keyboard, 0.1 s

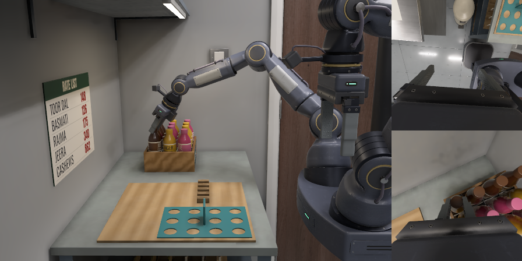R -175 337 1495, -52 82 23, 40 0 92, 27. L 250 174 656, 0 100 0, 5 0 100, 110. Base. Camera 510, 0 23 97, 100 2 0

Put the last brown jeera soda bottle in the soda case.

R> z18
